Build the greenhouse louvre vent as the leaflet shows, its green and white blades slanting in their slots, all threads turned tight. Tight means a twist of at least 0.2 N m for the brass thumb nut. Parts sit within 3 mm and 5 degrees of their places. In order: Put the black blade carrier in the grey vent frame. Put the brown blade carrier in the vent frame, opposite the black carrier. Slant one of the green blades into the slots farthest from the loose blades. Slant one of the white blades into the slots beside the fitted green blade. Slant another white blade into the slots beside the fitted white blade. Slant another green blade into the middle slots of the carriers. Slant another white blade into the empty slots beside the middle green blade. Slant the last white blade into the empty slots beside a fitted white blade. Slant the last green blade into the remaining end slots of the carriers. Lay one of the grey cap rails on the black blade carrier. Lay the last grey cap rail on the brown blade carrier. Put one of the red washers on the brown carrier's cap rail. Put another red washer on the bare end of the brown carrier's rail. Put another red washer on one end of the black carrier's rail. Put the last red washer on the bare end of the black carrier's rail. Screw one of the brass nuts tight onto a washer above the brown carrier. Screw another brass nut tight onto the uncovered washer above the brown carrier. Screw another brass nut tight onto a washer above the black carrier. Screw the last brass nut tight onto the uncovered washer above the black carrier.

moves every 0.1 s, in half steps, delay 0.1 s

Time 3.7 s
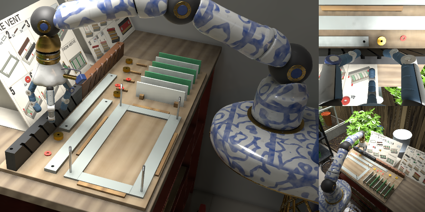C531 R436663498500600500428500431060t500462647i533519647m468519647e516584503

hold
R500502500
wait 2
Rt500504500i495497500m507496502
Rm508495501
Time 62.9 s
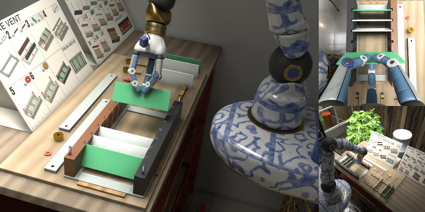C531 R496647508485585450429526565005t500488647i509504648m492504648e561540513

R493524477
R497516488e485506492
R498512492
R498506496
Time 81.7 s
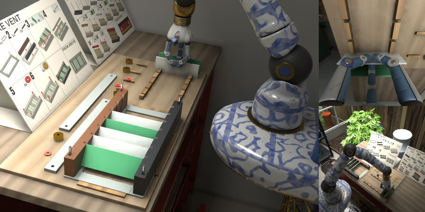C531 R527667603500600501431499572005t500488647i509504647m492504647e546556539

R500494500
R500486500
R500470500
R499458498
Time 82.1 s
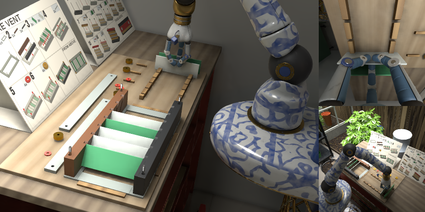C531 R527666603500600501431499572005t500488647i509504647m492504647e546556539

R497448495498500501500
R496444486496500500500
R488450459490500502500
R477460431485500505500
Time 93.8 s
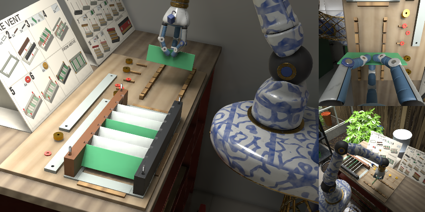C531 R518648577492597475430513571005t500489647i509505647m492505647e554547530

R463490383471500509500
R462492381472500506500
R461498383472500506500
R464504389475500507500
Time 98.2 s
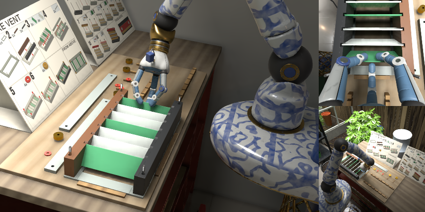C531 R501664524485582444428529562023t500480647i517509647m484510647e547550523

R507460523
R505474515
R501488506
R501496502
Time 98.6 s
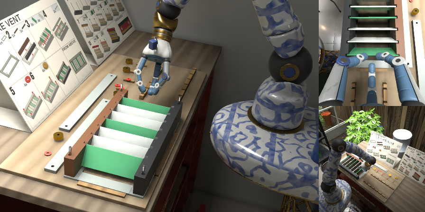C531 R503656529485582444428529563023t500480647i517509647m484510647e551547523

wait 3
Rt500491503i507505503m492504503
Rt500475505i525515505m475514505
Rt500454504i542525503m458524503
Rt500450498i545526497m455526497
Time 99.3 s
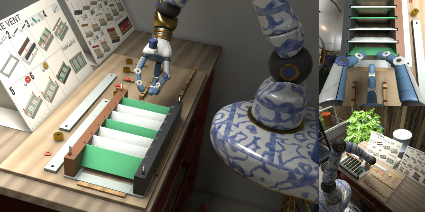C531 R503656529485582444428530562041t500471650i524514650m476514650e552547523

Ri533519494m467519494
Rt500480495
Rt500491497
hold
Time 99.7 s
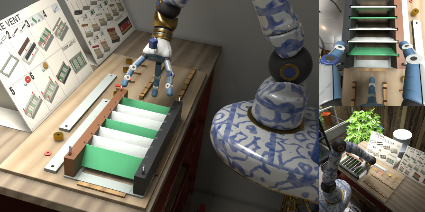C531 R503656529485582444428530562142t500421648i568540648m432539648e552547523

Rt500498499
R498500501500498500500t500505500i498499500m502499500
R488500503504492505500t500511500i493496500m507496500
R477500507511482510500t500513500i490494500m510494500
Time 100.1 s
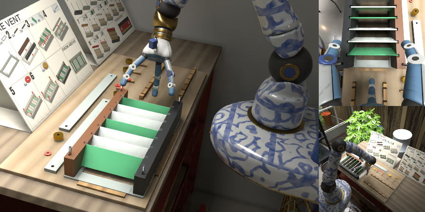C531 R503656529486582444427530562142t500418647i570541647m430540647e551547523

R453502513522462519500t500510500i490494500m510494500
R430504520534442526500t500507500i491494500m509494500e472514482
R411508526542426529500t500506500i491495500m508495500e459522479
R401508529547414529500t500505500i496498500m504498500e453530480
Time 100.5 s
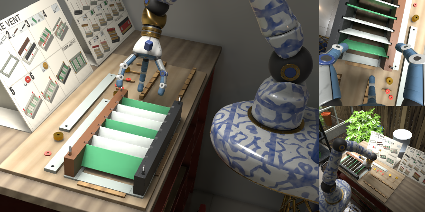C531 R493657532489588454411512544119t500432647i558534647m442533647e548549521

R394508534547404525500t500506500i496498500m504498500
R392510533547402520500t500501500i492495500m508495500
R395516531543404513500t500497500i499499500m501499500
R404524527538412506500t500501500
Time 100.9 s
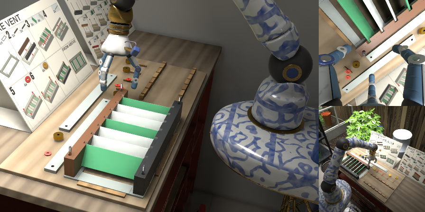C531 R472659539496598479403491478104t500439647i551530647m448530647e537557518

R428534520529432502500i503502500m497502500
R453542513520456500500
R479538507510480502500
R493530503
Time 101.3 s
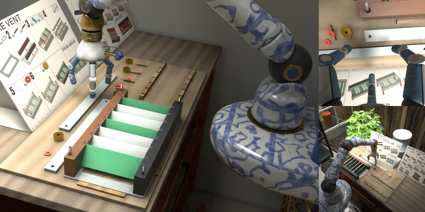C531 R457666544500600499426499433104t500439647i552530647m448530647e525569517

R501520502501500502500
R500514500
hold
hold
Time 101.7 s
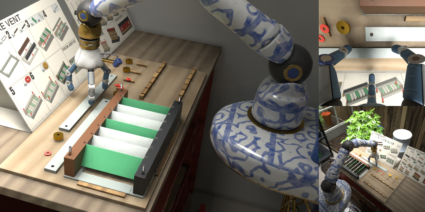C531 R456671544499600500428500431104t500439647i552530647m448530647e524571517

hold
hold
R503508501
R503514501
R502516499
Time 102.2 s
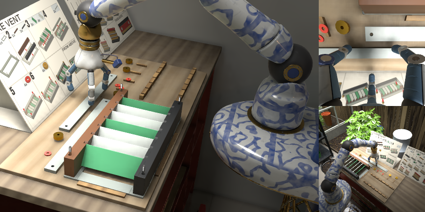C531 R456671544499600500428499431104t500439647i552530647m448530647e524571517

R499512498
R494510501
R488508503
R493506503
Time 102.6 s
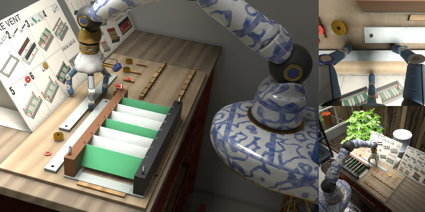C531 R455674544499600500428500431104t500439647i552530647m448530647e523573517

hold
R500500500
hold
Rt500504500i498499500m502499500
R496500502t500510500i493496500m507496500
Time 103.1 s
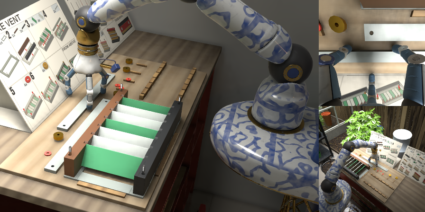C531 R454675544499600500428500431105t500439647i552530647m448530647e522574518

R492500502t500513500i490495500m510495500
R490500502t500509500i490494500m510495500
R492498502t500505500i490494499m510494498
R495490503t500503500i490494495m510494494
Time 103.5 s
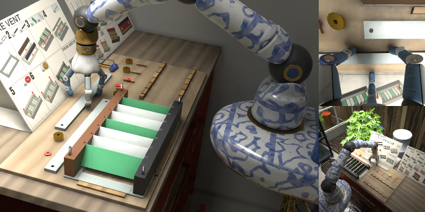C531 R453675545499600500428500431085t500451647i544525647m456525647e521575518

R496484502500504500500t500505499i489494491m510494490
R498484501500526500500t500509493i494497494m505497494
R500490500500552500500t500511489i496498494m504498494e495502480
R498498501500578500500t500511493i495498498m505497498
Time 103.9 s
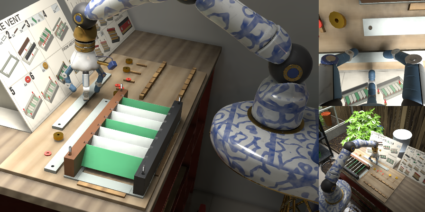C531 R452673545499600500423499436062t500457645i532518640m468518639e521575518

R498502501500596500500t500511499i485491491m515491491
R498506501500600500500t500499500i499500497m500500498
R498508501500590500500t500499497i502501500m498501500
R498514501500566500500t500497496i507504502m493504502
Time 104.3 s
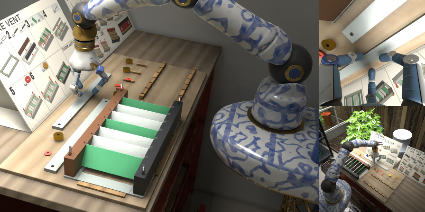C531 R452673545499600500400499494039t500469639i523513633m478513633e520577513

R499514503500536500500
R500508500500516500500
hold
hold
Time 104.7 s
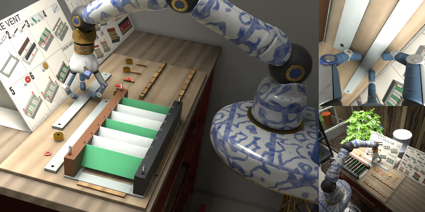C531 R452675545499600500404499527051t500466635i529517635m471517635e518579511

hold
R498500501500502500500
R493500503500506500500
R493502503500506500500
R496502502500504500500
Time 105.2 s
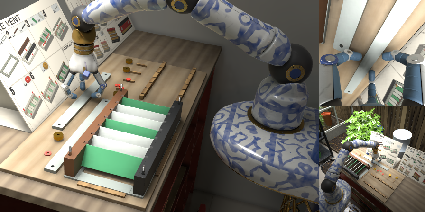C531 R451675545499600500404499529052t500466635i529517635m471517635e518580511

R498504501
R500508500
R500512500
R500512500
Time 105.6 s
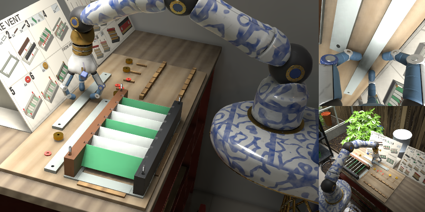C531 R450677546499600500405499531052t500466635i529517635m471517635e518581512

R500510500
R500510500
R500508500
Rt500500499
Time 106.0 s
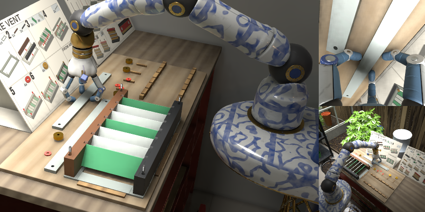C531 R450679546499600500405499531051t500466635i529517635m471517635e517582512

R500500500t500499500
Rt500500499
Rt500500501
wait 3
Rt500506498i495497498m505497498
R500502500t500511498i490495498m510495498
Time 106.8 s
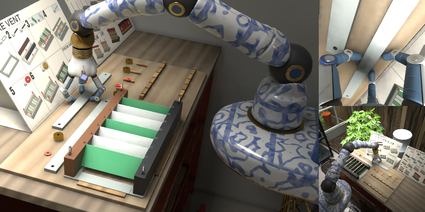C531 R450679546499600500405499531051t500466635i529517635m471517634e517582512

R500504500t500502499i497499499m503499499
R500504500t500502498i496498498m504497498
Rt500505496i494495496m507493495
Rt500506497
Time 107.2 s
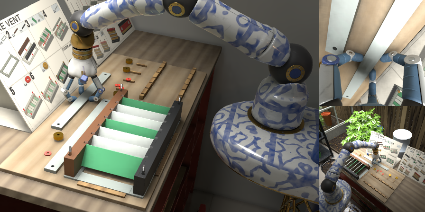C531 R450679546499600500405499531042t500470634i524515633m476516633e517583512

Rt500509496i493494495m508493495
Rt500512496i493494496m508492496
Ri494493496
R500500500t500511496m505492496
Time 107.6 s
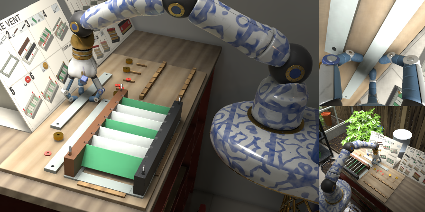C531 R450680546499600500405499531036t500470632i520514631m480514631e517583512

Ri496492496m504491496
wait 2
R500498500i497491496
R500492500
R500484500
R502476499t500511495m503490496
R504464498
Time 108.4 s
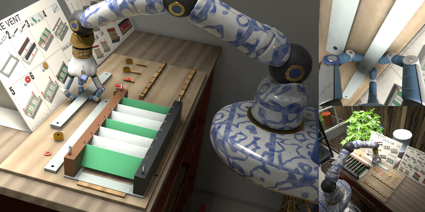C531 R450678545499600500405499531035t500471633i519514631m481514631e517582512

R506452495i498490497m502490497
R518438481
R533430462
R551438443
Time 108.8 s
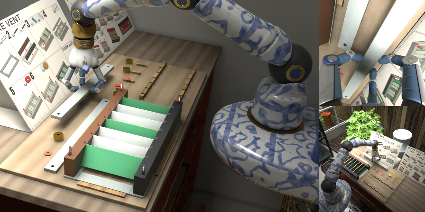C531 R452669544499600500405499531035t500471633i519514631m481514632e521575510

R563452431
R571464421
R575472419i499490497m501490497
R575478419
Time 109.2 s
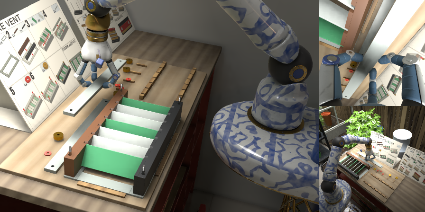C531 R464658530498600501405498531035t500470633i519513632m481514632e533560501

R575480419e567452460
R574480417499500498500
R574478417
R575478419
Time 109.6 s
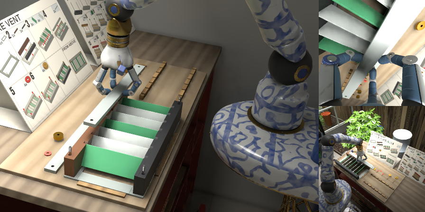C531 R480654513498600500405498531035t500470633i519513632m481514632e548549493

R575478419
R575482419
R573484420
R568490424
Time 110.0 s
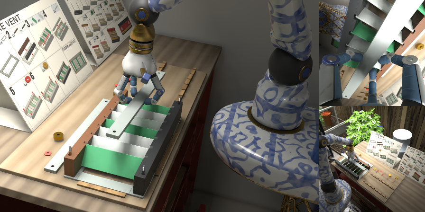C531 R495650496498600500405498531035t500470633i519513632m481514632e564541492

R561500432
R543516451
R527528472
R512530488
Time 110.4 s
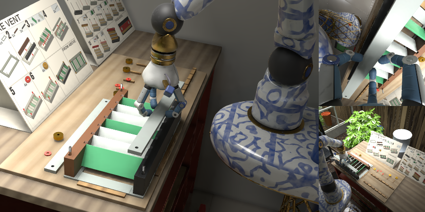C531 R507650482498600500405498531035t500470633i519513632m481514632e573538493

R505524496
R500518500
R500514500
hold
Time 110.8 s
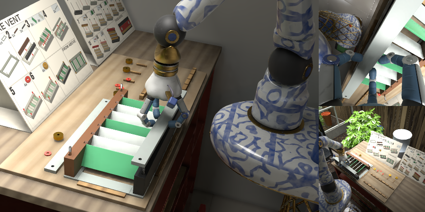C531 R509656481499600500405499531035t500470633i519513632m481514632e570539490

Rt500512494
hold
hold
R501502502
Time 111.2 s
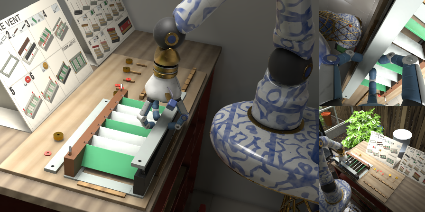C531 R509656480499600500405499531035t500470633i519513632m481514632e570539490

R503504505501500502500
R505506506501498502500
R505504506
R504506505502498499500
